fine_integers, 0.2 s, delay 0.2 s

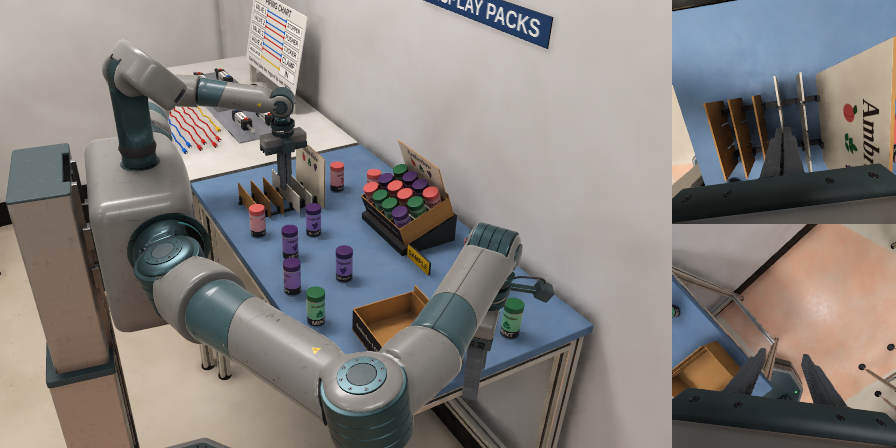R 523 -437 198, 0 0 -100, -63 -77 0, 66. L 469 574 59, 0 0 -100, 99 14 0, 2. Base. Camera 24 -1156 1025, 28 80 -53, 94 -33 0
52268,-43719,19811,-29576,10569,9,6566,46878,57395,5900,-20545,-23761,27,201,0,0,0

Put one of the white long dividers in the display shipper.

52248,-43735,19815,-29574,10567,7,6566,47001,55889,14009,-20580,-23695,45,6,9,-1,-2
